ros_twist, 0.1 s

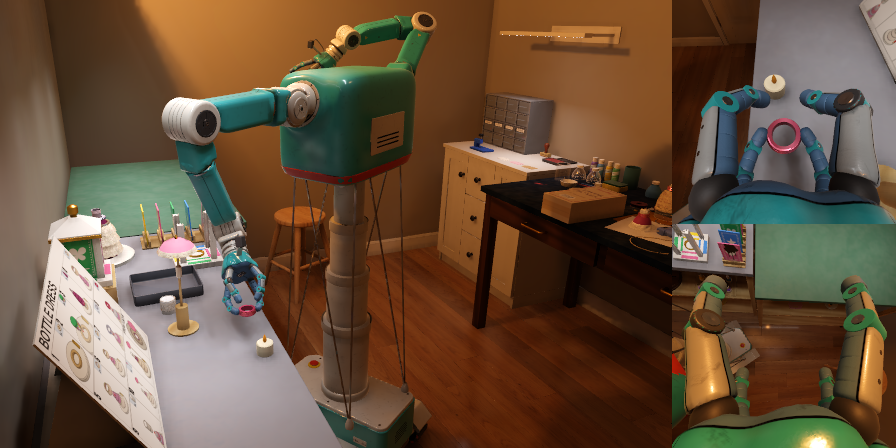R 309 -188 464, 49 48 -73, 35 -87 -34, 126, tips 0 -73 123, 72 0 123, 0 72 123, -72 0 123. L -126 604 82, -70 49 -52, 10 79 60, 50, tips 0 30 121, 27 0 121, 0 -34 122, -33 0 122. Base. Camera -896 1397 664, 53 -78 -34, -83 -56 1

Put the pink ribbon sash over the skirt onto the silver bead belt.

right_twist: {linear: {x: 0.000, y: 0.000, z: 0.000}, angular: {x: 0.00, y: 0.00, z: 0.00}}
right_gripper: {position: 0.126}
right_thumb: {thumb_x: 0.000, thumb_y: 0.000, thumb_z: 0.000}
right_index: {index_x: 0.000, index_y: 0.000, index_z: 0.000}
right_middle: {middle_x: 0.000, middle_y: 0.000, middle_z: 0.000}
right_ring: {ring_x: 0.000, ring_y: 0.000, ring_z: 0.000}
left_twist: {linear: {x: 0.208, y: -0.044, z: 0.108}, angular: {x: -0.01, y: -0.02, z: -0.73}}
left_gripper: {position: 0.035}
left_thumb: {thumb_x: 0.000, thumb_y: 0.000, thumb_z: 0.000}
left_index: {index_x: 0.000, index_y: 0.000, index_z: 0.000}
left_middle: {middle_x: 0.000, middle_y: 0.000, middle_z: 0.000}
left_ring: {ring_x: 0.000, ring_y: 0.000, ring_z: 0.000}
cmd_vel: {linear: {x: 0.000, y: 0.000}, angular: {z: 0.00}}
